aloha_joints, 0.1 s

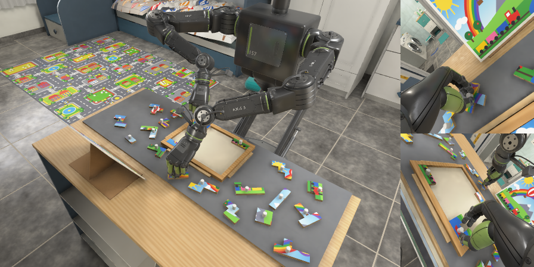R joints 91 46 -113 134 -143 61 -105, 379 -92 58, 1 -1 -100, 87 50 0, 22, tips 15 29 124, 24 65 125, 6 65 125, -10 40 66, -21 39 59. L joints 86 10 -105 61 61 -50 61, 651 20 35, 0 0 -100, -99 12 0, 5, tips 15 -36 125, 23 -55 125, 6 -57 125, -10 -41 64, -22 -40 57. Torso joints 303. Base. Camera 1093 455 732, -60 -47 -65, -63 78 3
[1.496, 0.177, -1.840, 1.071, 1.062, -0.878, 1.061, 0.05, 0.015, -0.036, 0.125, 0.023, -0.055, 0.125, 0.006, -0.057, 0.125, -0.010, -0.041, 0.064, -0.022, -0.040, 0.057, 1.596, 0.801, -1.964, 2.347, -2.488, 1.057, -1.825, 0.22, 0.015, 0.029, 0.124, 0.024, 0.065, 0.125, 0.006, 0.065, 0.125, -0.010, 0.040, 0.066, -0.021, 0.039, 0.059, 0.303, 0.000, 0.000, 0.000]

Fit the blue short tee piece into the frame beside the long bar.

[1.511, 0.183, -1.830, 1.083, 1.072, -0.894, 1.053, 0.00, 0.015, -0.039, 0.124, 0.023, -0.054, 0.125, 0.006, -0.056, 0.125, -0.010, -0.041, 0.064, -0.021, -0.040, 0.057, 1.646, 0.863, -1.964, 2.329, -2.414, 1.003, -1.909, 0.23, 0.015, 0.029, 0.124, 0.024, 0.065, 0.125, 0.006, 0.065, 0.125, -0.010, 0.040, 0.066, -0.021, 0.039, 0.059, 0.303, 0.000, 0.000, 0.000]
